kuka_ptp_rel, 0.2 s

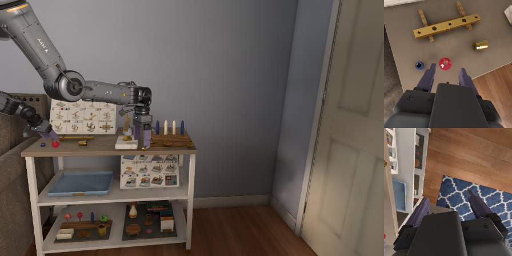R joints 25 -10 -21 60 -3 -86 26, 533 -33 879, 0 0 -100, 0 -100 0, 94. L joints -42 -2 21 103 0 -27 22, 225 445 807, 51 33 -79, 56 -83 1, 58. Torso joints 590. Base. Camera 51 -1058 1225, 58 78 -24, 81 -59 5

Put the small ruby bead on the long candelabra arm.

R: PTP_REL {A1 -0.06, A2 -0.02, A3 -0.03, A4 0.04, A5 0.01, A6 0.00, A7 0.02}
L: PTP_REL {A1 -0.62, A2 0.07, A3 0.34, A4 -0.46, A5 -0.15, A6 1.09, A7 0.07}
